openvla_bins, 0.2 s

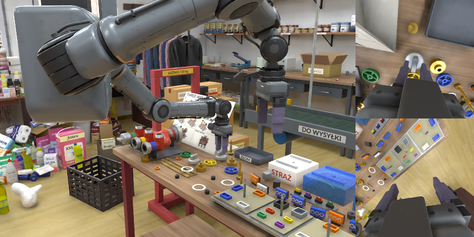R 256 15 922, 2 97 25, 13 25 -96, 94. L 211 146 1588, 2 97 25, 61 19 -77, 32. Base. Camera 606, -2 -97 -25

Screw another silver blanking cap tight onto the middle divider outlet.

128 128 128 128 128 128 255 128 138 130 128 128 128 87 128 128 128
